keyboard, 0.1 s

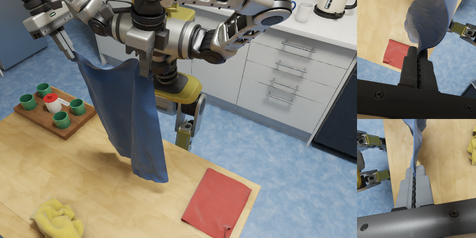R -291 424 649, 36 92 -17, -41 -1 -91, 2. L -75 392 535, -12 99 4, 32 0 95, 2. Base. Camera 1691, 1 72 69, 100 -1 0

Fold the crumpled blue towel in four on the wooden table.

R> a2 r6 w1 i1 j2 x2 L> d2 f1 w4 e1 x2
